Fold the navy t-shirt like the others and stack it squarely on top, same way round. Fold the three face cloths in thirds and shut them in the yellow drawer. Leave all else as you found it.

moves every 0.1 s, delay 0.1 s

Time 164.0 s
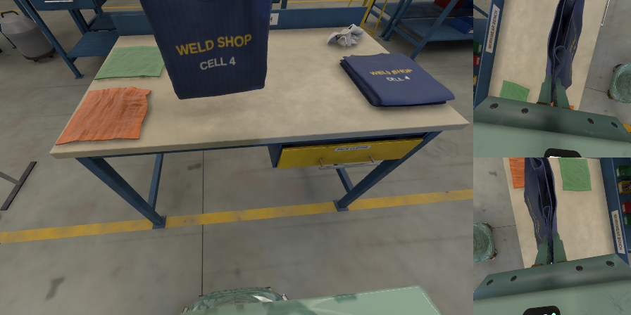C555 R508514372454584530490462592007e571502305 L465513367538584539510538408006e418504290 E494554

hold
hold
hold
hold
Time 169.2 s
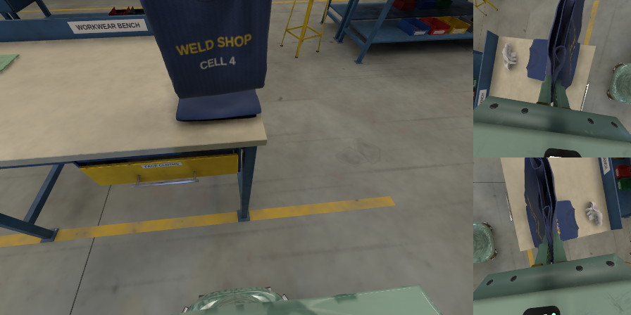C555 R508514372454584530490462592007e571503305 L465513367538584539511538408006e418504290 E494554

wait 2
R500499498 L500499498 B501500500
R500499497 L500499497
R501499497 L500499497 B502500500
R501499495 L501499495 B504500500
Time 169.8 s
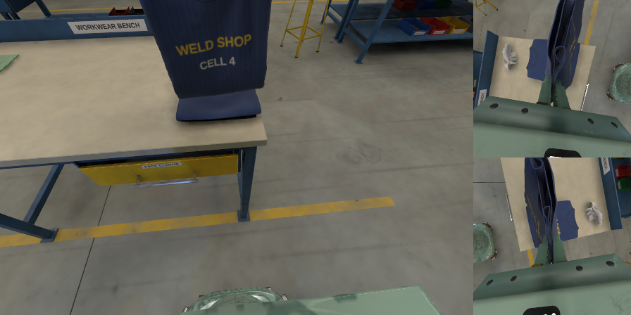C555 R508514372454584530490462592007e572503305 L465513367538584539511538408006e417504290 E494554

R501499494 L501499494 B505500500
R501500495 L500500495 B505499500
R501499493 L500500494 B506499500
R501499491 L501499492 B507500500
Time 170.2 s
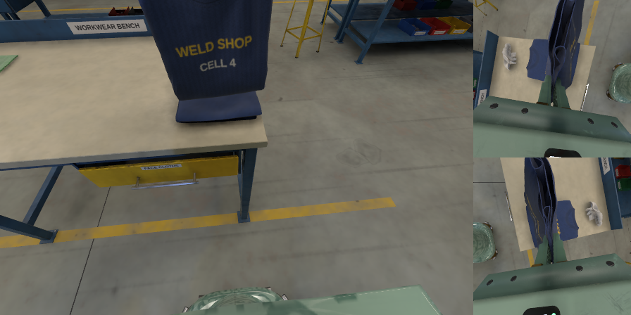C555 R508514370454584530490462592007e574503304 L466513365538584539511538408006e416504289 E494554

R500499491 L501499492 B507500500
R500500491 L500500491 B508500501
R502499490 L500499489 B509499501
R502499490 L501499489 B510499500
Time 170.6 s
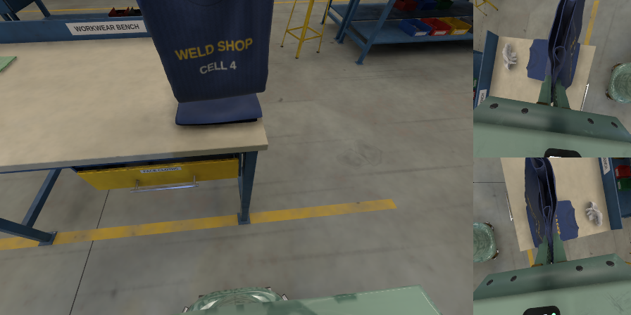C555 R508514366454584530490462592007e578503304 L466513361538584539511538408006e412505289 E494554

R502499489 L501499489 B511499500
R501499488 L501500489 B511500500
R500499487 L500500488 B512500501
R501499486 L500499486 B512499501
